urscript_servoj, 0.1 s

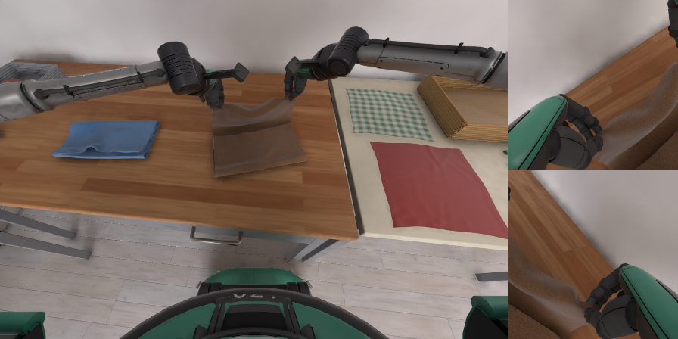R joints 102 43 -104 92 64 -40 44, 636 -111 913, 12 9 -99, 93 35 15, 0, tips 15 42 122, 18 58 125, 5 58 125, -13 52 122, -28 54 109. L joints 91 45 -90 107 40 -66 75, 588 103 918, 16 -5 -99, -99 0 -16, 0, tips 18 -44 121, 23 -60 126, 5 -58 125, -13 -53 122, -28 -55 109. Torso joints 228. Base. Head 0 49. Camera 138 0 1265, 55 0 -84, 0 -100 0
servoj([1.7745, 0.7517, -1.8066, 1.6038, 1.1148, -0.6913, 0.7690]) # right
rq_move(254) # right
set_thumb([0.015, 0.042, 0.122]) # right
set_index([0.018, 0.058, 0.125]) # right
set_middle([0.005, 0.058, 0.125]) # right
set_ring([-0.013, 0.052, 0.122]) # right
set_little([-0.028, 0.054, 0.109]) # right
servoj([1.5874, 0.7774, -1.5741, 1.8711, 0.6996, -1.1554, 1.3020]) # left
rq_move(255) # left
set_thumb([0.018, -0.044, 0.121]) # left
set_index([0.023, -0.060, 0.126]) # left
set_middle([0.005, -0.058, 0.125]) # left
set_ring([-0.013, -0.053, 0.122]) # left
set_little([-0.028, -0.055, 0.109]) # left
set_torso([0.228])
set_base([0.000, 0.000, 0.0000])
set_head([-0.0007, 0.8500])

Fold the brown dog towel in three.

servoj([1.7802, 0.8125, -1.8192, 1.7020, 1.0487, -0.6845, 0.8305]) # right
rq_move(255) # right
set_thumb([0.019, 0.068, 0.109]) # right
set_index([0.020, 0.039, 0.117]) # right
set_middle([0.005, 0.048, 0.121]) # right
set_little([-0.027, 0.054, 0.109]) # right
servoj([1.5719, 0.8033, -1.5792, 1.9558, 0.6399, -1.1882, 1.3601]) # left
set_thumb([0.019, -0.066, 0.110]) # left
set_index([0.020, -0.041, 0.118]) # left
set_middle([0.005, -0.049, 0.121]) # left
set_little([-0.028, -0.054, 0.109]) # left
set_torso([0.230])
set_base([0.000, 0.000, 0.0002])
set_head([-0.0027, 0.8477])
